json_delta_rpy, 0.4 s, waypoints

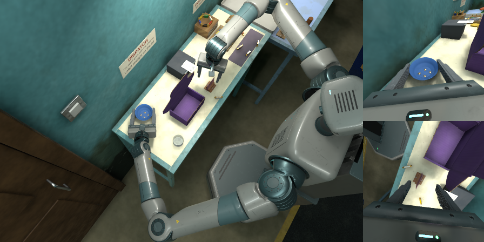R 532 -148 969, 3 -5 -100, 96 27 2, 84. L 726 156 877, 53 -74 -42, -81 -58 0, 90. Base. Camera 312 482 2083, 17 -30 -94, -84 -54 2

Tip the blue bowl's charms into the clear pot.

{"right": {"position": {"x": 30.5, "y": -117.7, "z": -15.6}, "rotation": {"roll": 2.4, "pitch": 1.4, "yaw": -12.3}}, "left": {"position": {"x": -31.3, "y": 20.0, "z": 40.4}, "rotation": {"roll": 5.5, "pitch": 1.4, "yaw": -4.5}, "grip": 0.66}, "base": {"forward": 0.2, "left": 0.1, "turn_left": 0.0}}
